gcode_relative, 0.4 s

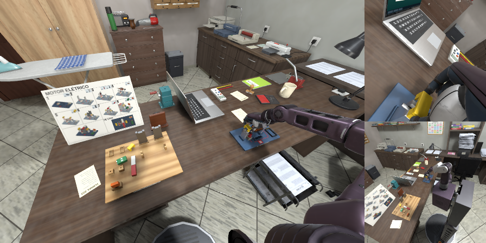R 489 -449 111, 0 0 -100, 99 15 0, 19, tips 12 18 104, 12 61 105, 5 38 53, -9 36 47, -19 35 43. Base. Head -13 46. Camera 129 -21 613, 68 -15 -72, -22 -98 0

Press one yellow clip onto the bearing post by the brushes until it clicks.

G91 G1 X-0.2 Y0.6 Z-3.9 A0.4 B0.0 C-0.8 S3.5
